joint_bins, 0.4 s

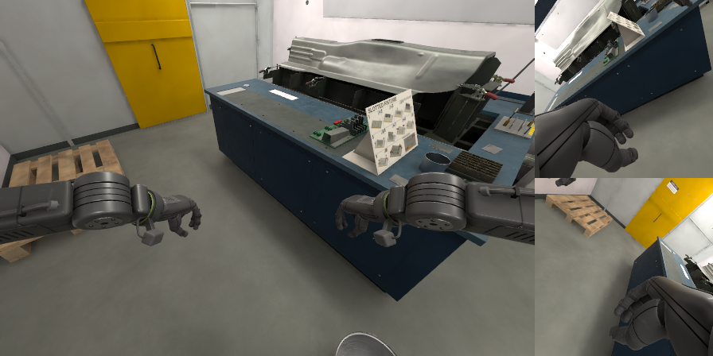R joints 119 70 -122 137 68 -51 45, 421 -186 937, 0 0 -100, 87 50 0, 13, tips 13 27 105, 20 52 106, 5 52 105, -8 34 56, -18 33 50. L joints 118 70 -120 137 68 -52 45, 422 183 936, 0 0 -100, -87 50 0, 13, tips 13 -27 104, 20 -52 105, 5 -52 105, -8 -34 56, -18 -33 50. Torso joints 652. Base. Head 0 40. Camera 138 0 1331, 76 0 -65, 0 -100 0

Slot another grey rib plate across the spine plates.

128 128 128 128 128 128 128 40 128 128 128 128 128 128 128 128 128 128 128 128 128 128 128 128 128 128 128 128 128 128 42 128 128 128 128 128 128 128 128 128 128 128 128 128 128 128 128 207 179 111 128 128
